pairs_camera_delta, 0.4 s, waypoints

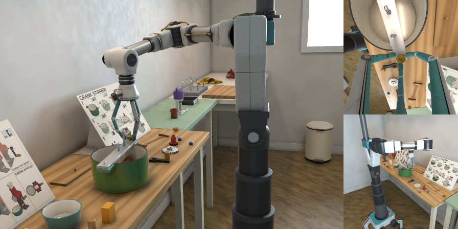R -157 83 1381, 4 97 24, -53 -18 83, 33, tips 0 -23 200, 20 11 199, -19 11 200. Base. Camera 542, -4 -97 -24

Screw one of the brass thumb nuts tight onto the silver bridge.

position x=-1 y=-1 z=+0 rotation rx=-2.5 ry=-56.3 rz=-14.0 grip=-1 thumb thumb_x=+0 thumb_y=+0 thumb_z=+0 index index_x=+0 index_y=+0 index_z=+0 middle middle_x=+1 middle_y=+0 middle_z=+0 | base forward=+0 left=+0 turn_left=+0.0
